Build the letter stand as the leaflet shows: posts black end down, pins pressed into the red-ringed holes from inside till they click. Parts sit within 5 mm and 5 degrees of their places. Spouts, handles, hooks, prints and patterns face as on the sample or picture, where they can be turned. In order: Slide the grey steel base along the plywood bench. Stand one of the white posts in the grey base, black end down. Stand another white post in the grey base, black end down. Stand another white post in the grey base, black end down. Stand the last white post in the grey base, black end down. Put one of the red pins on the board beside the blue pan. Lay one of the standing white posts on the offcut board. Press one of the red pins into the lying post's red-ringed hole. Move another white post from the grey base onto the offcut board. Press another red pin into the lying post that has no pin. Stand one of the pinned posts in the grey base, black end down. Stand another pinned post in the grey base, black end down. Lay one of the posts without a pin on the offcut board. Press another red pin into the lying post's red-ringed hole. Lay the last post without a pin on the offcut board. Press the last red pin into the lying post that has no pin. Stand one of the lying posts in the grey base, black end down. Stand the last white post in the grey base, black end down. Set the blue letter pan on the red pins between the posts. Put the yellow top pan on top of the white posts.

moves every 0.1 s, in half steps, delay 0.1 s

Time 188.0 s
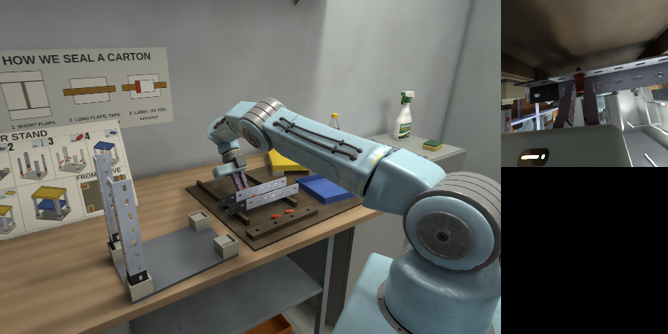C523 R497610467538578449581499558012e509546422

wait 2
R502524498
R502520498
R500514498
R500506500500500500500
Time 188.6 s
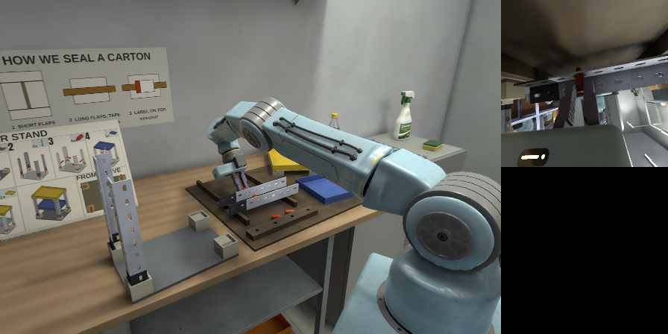C523 R497610467538577449581499558012e509546422

R500502500
R500498500
hold
hold
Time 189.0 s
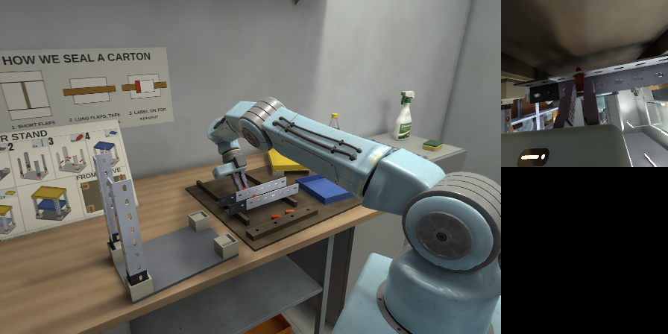C523 R497610467537578449581499558012e509546421

R500498500500500500510
R500498500500500500507
hold
R500502500
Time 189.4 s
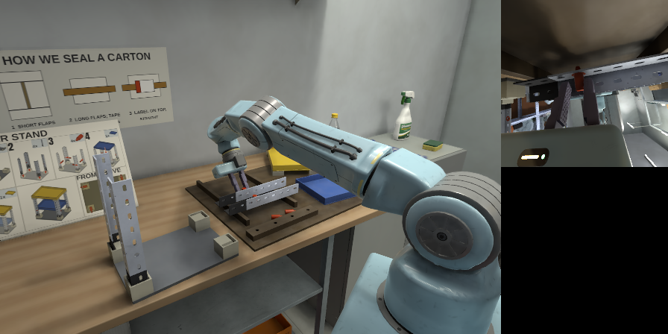C523 R497609467537578449581499558019e509545421

hold
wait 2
R500498502
R499492504
R497482508
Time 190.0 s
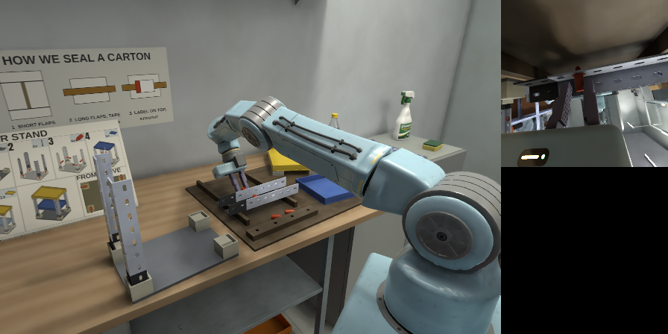C523 R497609467537578449581499558019e509545422

R498472512500498502500
R500470512499494508500
R501472510496490515500
R505482505495484519500
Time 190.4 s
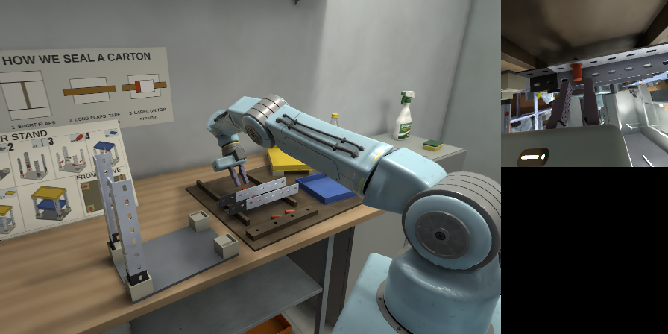C523 R497603469536579450579503561019e512543423

R510492502496480525500
R512498500496478529500
R514500500496478531500
R512500502496478531500
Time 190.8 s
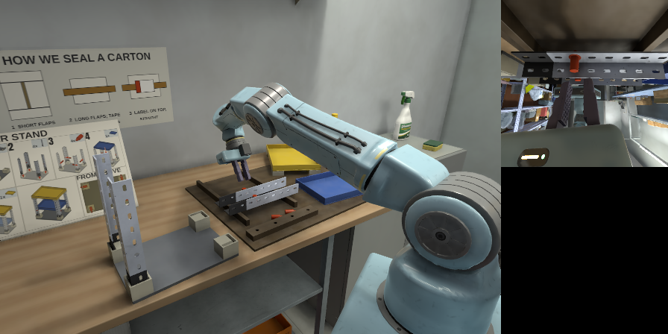C523 R498602470529582451569517570019e512537421

R512500500497476533500
R512500502497478533500
R510502502499478533500
R508502503500478530500
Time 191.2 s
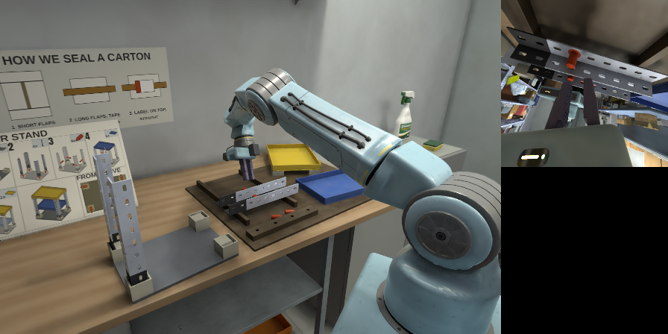C523 R501602470516587453550534579019e514530420

R508500503500478530500
R510498502501480532500
R510500502501480534500
R508498503503480532500
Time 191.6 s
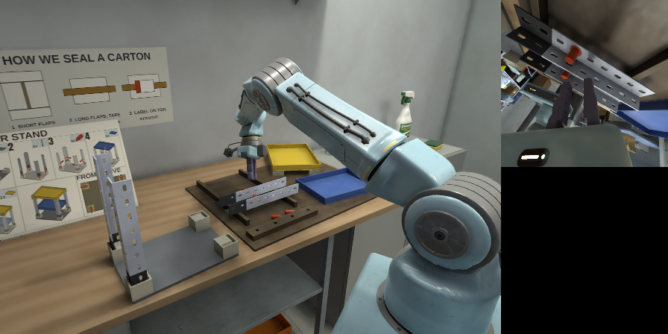C523 R503602470503589454528543586019e517524420

R507500505503480532500
R507498505505480534500
R508498503505480534500
R508498501505480532500
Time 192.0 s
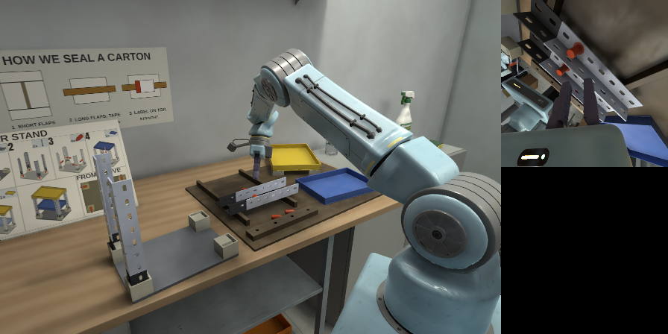C523 R505602471487589456503545589019e522520422

R507498503507482531500
R507498503509482533500
R508496503509482533500
R507496503509480531500
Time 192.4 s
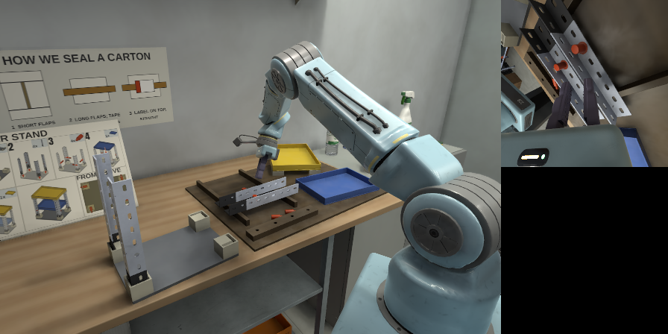C523 R507601472470585457477537590019e529516424

R507496503509480531500
R506496501511482533500
R508496501513484532500
R506496499513484532500
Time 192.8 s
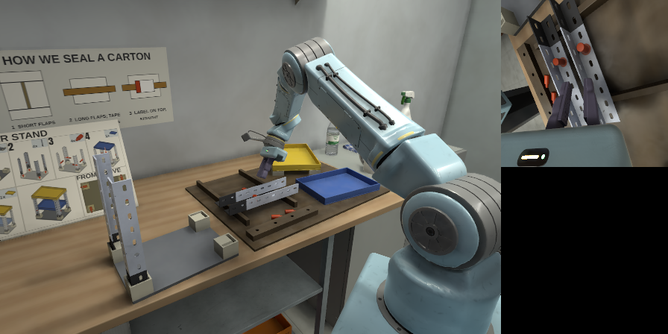C523 R508601472458580458459525588019e533514426

R506496499513484530500
R506502499512486525500
R504508499509488519500
R502512500506492513500
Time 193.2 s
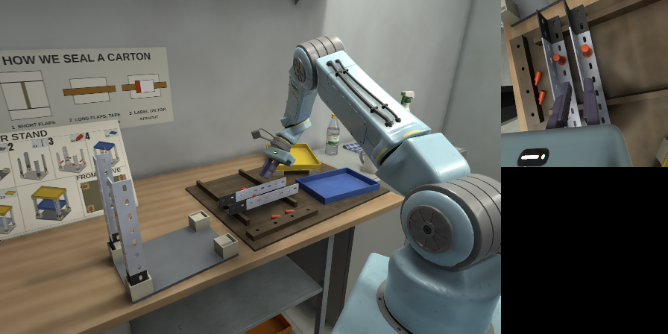C523 R509600472445573460445504583019e540514428

R502510502503496508500
hold
R500502500
hold
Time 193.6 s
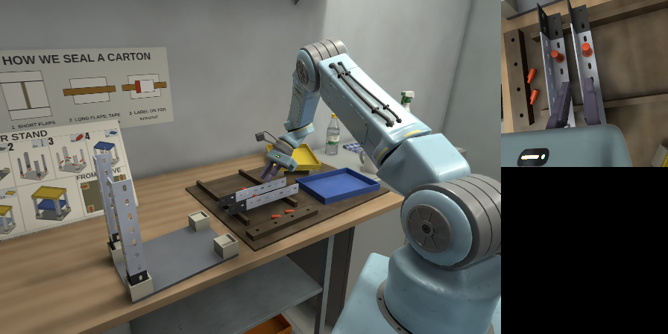C523 R510602472442571459442499582019e541515429

hold
R500510498
R500520498
R501530496
R503534493
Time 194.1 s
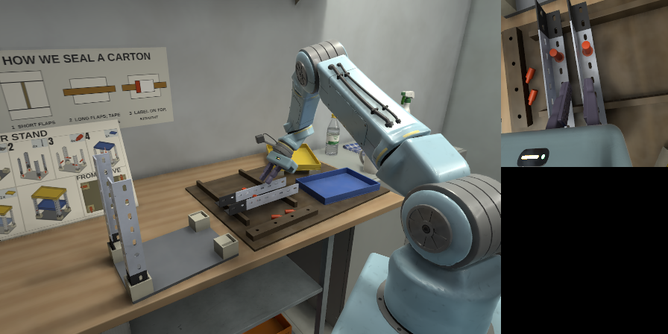C523 R510604472442571459442499582019e540516430

R505528493
R503516495
R502508500
hold
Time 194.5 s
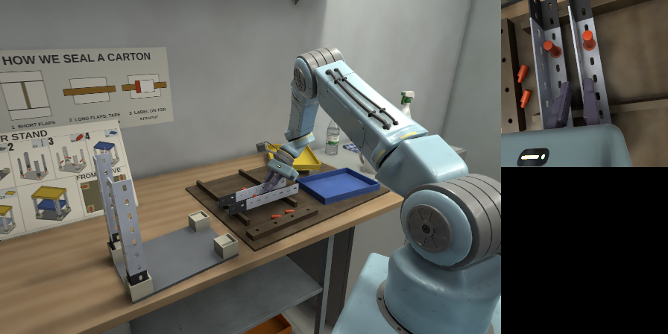C523 R510610470442571459442499582019e540519431

R500500500
hold
R500500500500500500480
hold
hold
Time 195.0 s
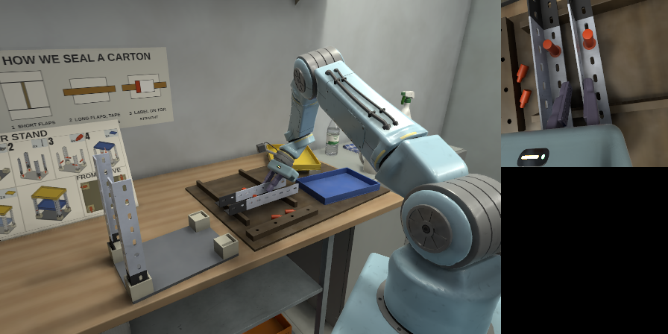C523 R510610470442571459442500582018e540519431

hold
hold
hold
hold
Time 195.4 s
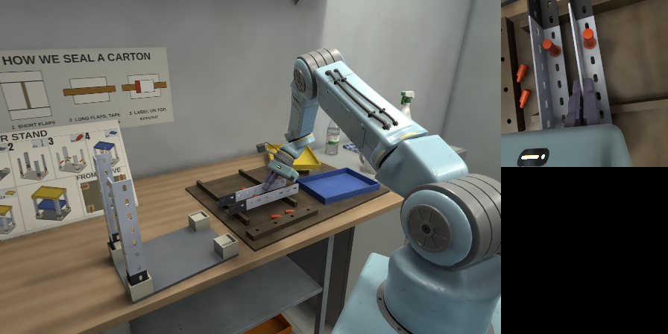C523 R510610470442571459442500582002e540519431

hold
R500490500
R500478500
R498464500500502500500
R496456501498508500500
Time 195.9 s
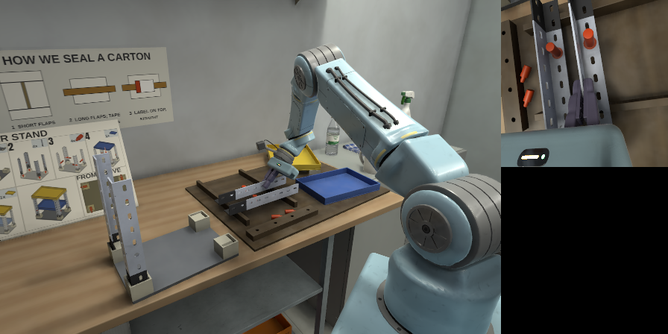C523 R510607470442571460442500582002e540518430

R490460501494516501500
R488470500490522501500
R484482500488530502500
R483490496488534500500
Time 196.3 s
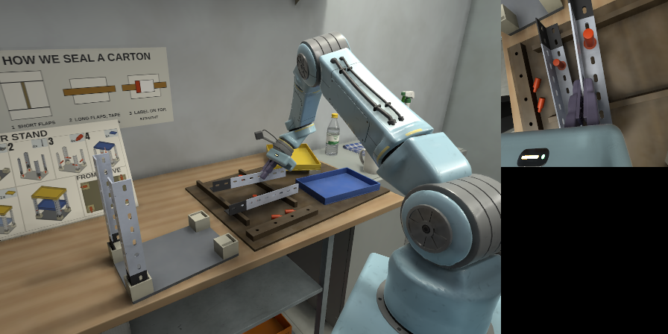C523 R508600471437569465454504589002e541512427

R483490494488536500500
R487488492486536500500
R488488490484534502500
R486488490484534502500
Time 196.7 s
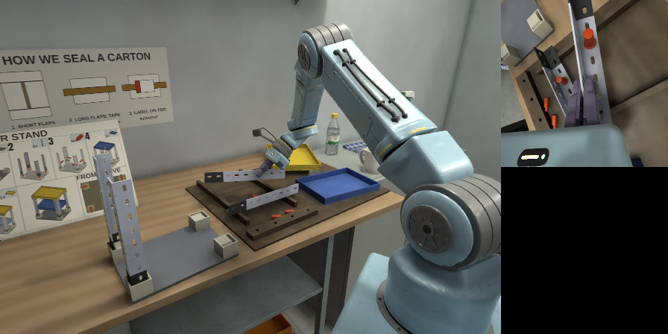C523 R505598469429567476480514597002e540507424

R486486490484534502500
R488486488482532503500
R488486488482532505500
R488486488482534505500
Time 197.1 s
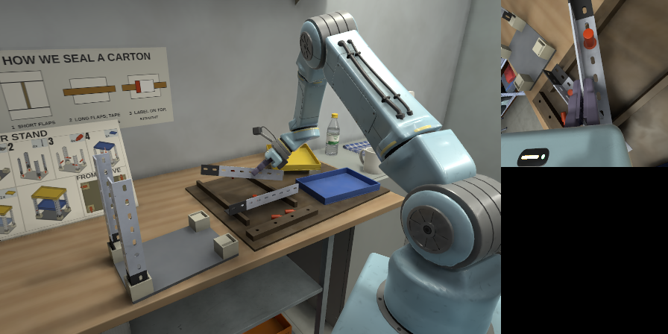C523 R502595467424563487505526596002e541502421

R488484488481532505500
R488484488481532505500
R488486490481532505500
R488484488479532507500
